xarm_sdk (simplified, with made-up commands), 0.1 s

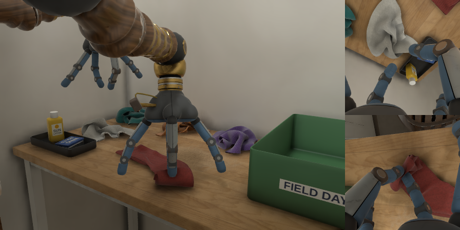R 353 -156 53, -24 -17 -96, 79 53 -29, 0, tips 0 -9 181, 116 0 177, 1 10 180, -115 0 177. L 549 231 199, 0 0 -100, -26 -97 -1, 41, tips 0 30 179, 146 0 158, 0 -30 179, -144 0 160. Base. Camera -181 -481 339, 83 50 -25, 52 -86 0
right.set_servo_cartesian([352.9, -155.9, 53.3, -162.9, 0.3, 123.9])
right.set_gripper_position(0)
right.move_thumb(0.0, -9.1, 180.6)
right.move_index(115.7, 0.0, 176.6)
right.move_middle(0.7, 10.1, 179.8)
right.move_ring(-115.5, 0.0, 177.3)
left.set_servo_cartesian([548.6, 230.8, 199.3, -179.7, -0.1, -14.9])
left.set_gripper_position(177)
left.move_thumb(0.0, 30.0, 178.7)
left.move_index(145.8, 0.1, 157.5)
left.move_middle(-0.1, -30.2, 178.9)
left.move_ring(-143.6, 0.0, 159.7)
base.move(0.0, 0.0, 0.0)

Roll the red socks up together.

right.set_servo_cartesian([356.9, -153.3, 55.2, -159.3, 0.1, 123.9])
right.move_thumb(0.0, 17.4, 162.4)
right.move_index(115.7, 0.0, 176.5)
right.move_middle(0.4, -25.8, 153.4)
right.move_ring(-115.7, 0.0, 177.1)
left.set_servo_cartesian([548.7, 230.8, 199.2, -179.7, -0.1, -14.9])
left.set_gripper_position(176)
left.move_thumb(0.0, 30.2, 178.8)
left.move_index(145.8, 0.1, 157.6)
left.move_middle(-0.1, -30.4, 178.9)
left.move_ring(-146.9, 0.0, 156.5)
base.move(0.0, 0.2, 0.0)
